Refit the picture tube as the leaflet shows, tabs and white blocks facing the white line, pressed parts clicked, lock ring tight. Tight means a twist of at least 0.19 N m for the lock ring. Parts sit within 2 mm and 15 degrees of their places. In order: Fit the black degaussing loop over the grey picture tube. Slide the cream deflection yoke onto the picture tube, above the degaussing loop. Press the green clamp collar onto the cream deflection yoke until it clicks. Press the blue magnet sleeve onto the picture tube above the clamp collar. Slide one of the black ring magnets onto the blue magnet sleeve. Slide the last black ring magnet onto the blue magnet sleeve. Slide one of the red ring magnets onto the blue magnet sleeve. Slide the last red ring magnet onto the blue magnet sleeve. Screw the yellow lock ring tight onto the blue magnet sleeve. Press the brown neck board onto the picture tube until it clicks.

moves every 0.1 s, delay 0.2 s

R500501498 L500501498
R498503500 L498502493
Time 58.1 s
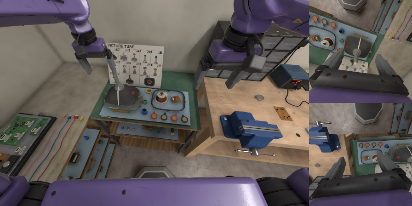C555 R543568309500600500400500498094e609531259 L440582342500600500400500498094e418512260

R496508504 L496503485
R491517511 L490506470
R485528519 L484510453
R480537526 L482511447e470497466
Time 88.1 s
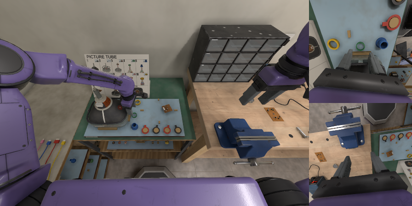C555 R583582305500600500400500494060e629563246 L462651337499600499489499401047e422538293

L500514499
hold
hold
hold
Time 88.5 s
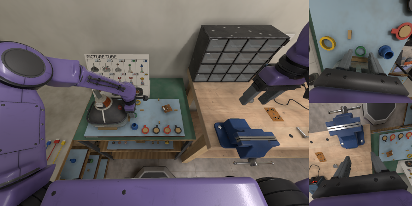C555 R583582305500600500400500494060e629563246 L463658337500600500497500400047e424541295

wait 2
L501505500
L501510500
L501514500
L500514500
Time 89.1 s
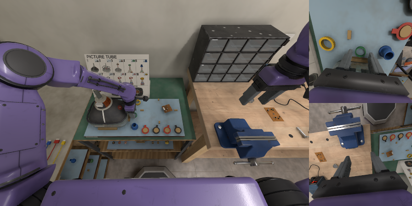C555 R583582305500600500400500494060e629563246 L463659337500600500497500400047e424542295

L500511499
hold
hold
L500501500
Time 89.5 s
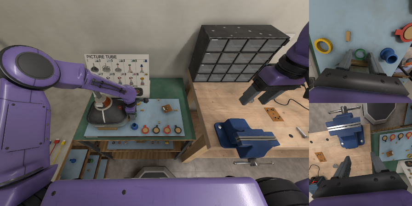C555 R583582305500600500400500494060e629563246 L463663336500600500497500400047e426544297

hold
L500500500500500501460
L500500500500500501460
L500500500500500500464
hold
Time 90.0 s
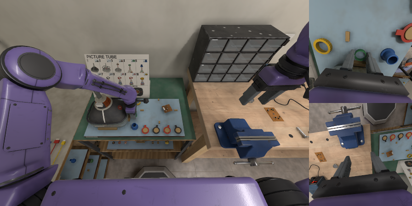C555 R583582305500600500400500494060e629563246 L463663336500600500497500400033e426544297

hold
hold
L500492500
L500482500
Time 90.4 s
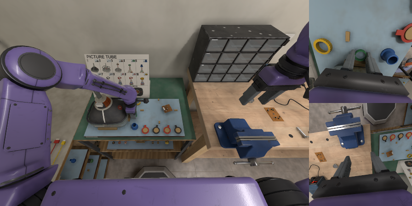C555 R583582305500600500400500494060e629563246 L463663337500600500497500400033e426544297

L498463500e488479486
L496445500e481471479
L492430500e476465472
L489421499e474463466
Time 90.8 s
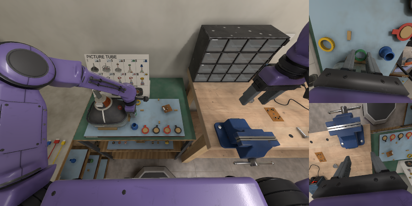C555 R583582305500600500400500494060e629563246 L463654337500600501497501400033e423539293

L486416499e474464463
L485414499e475467462
L484413499e477471462
L483414500e480475463
